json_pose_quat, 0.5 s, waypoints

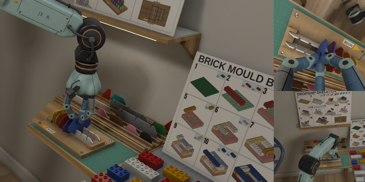R 506 -25 828, -6 5 -100, -46 89 7, 0, tips 0 -9 145, 6 4 144, -4 4 145. Base. Camera 338 -958 1322, 31 87 -39, 95 -29 10
{"arm": {"position": [0.506, -0.025, 0.828], "rotation": [0.024, 0.237, -0.971, -0.032], "gripper": 0.000, "thumb": [0.000, -0.009, 0.145], "index": [0.006, 0.004, 0.144], "middle": [-0.004, 0.004, 0.145]}, "base": [0.000, 0.000, 0.000]}

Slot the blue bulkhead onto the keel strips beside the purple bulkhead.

{"arm": {"position": [0.506, -0.025, 0.815], "gripper": 0.041, "thumb": [0.000, 0.021, 0.123], "index": [-0.027, -0.015, 0.111], "middle": [0.029, -0.017, 0.109]}}
